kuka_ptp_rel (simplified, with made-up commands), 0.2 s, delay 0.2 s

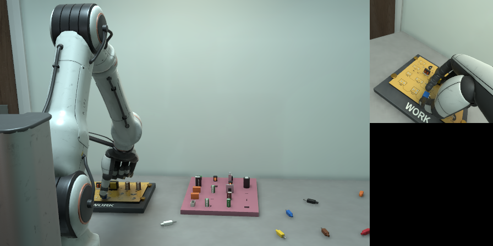R joints 1 24 115 74 23 -86, 662 106 59, -2 26 -96, 98 20 4, 7, tips 30 44 177, 30 87 178, 8 57 91, -14 53 83, -30 54 77. Torso joints 487. Base. Camera -658 -344 593, 96 14 -23, 13 -99 -3

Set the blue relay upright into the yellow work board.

PTP_REL {A1 -2.21, A2 -0.53, A3 -0.55, A4 -17.20, A5 -2.99, A6 18.68}
GRIP(7.2)
